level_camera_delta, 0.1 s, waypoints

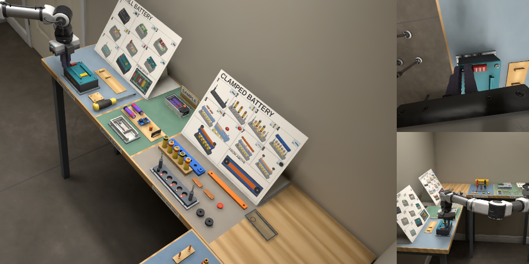R -382 1048 1396, 0 100 0, 69 0 73, 8. Base. Camera 1111, 12 69 72, 99 -17 0

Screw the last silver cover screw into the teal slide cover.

R500499500500556500492 B499500501
